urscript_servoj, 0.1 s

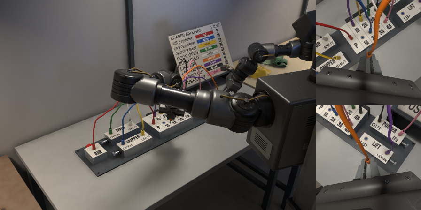R joints 92 13 -99 88 -52 -7 -85, 601 24 140, 26 43 -86, 92 -37 10, 12. L joints 111 63 -124 131 -51 -25 -58, 487 339 146, 49 -14 -86, -44 -89 -10, 12. Torso joints 730. Base. Camera -704 794 1002, 81 -27 -53, -31 -95 0
servoj([1.6012, 0.2260, -1.7280, 1.5429, -0.9149, -0.1171, -1.4897]) # right
rq_move(227) # right
servoj([1.9365, 1.0962, -2.1610, 2.2899, -0.8906, -0.4337, -1.0157]) # left
rq_move(227) # left
set_torso([0.730])
set_base([0.000, 0.000, 0.0000])

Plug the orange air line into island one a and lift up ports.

servoj([1.5043, 0.2294, -1.6911, 1.5353, -0.7665, -0.2041, -1.4903]) # right
rq_move(255) # right
servoj([1.8024, 1.1875, -2.1310, 2.2337, -0.6471, -0.5124, -1.1787]) # left
rq_move(255) # left
set_base([0.000, 0.000, -0.0002])
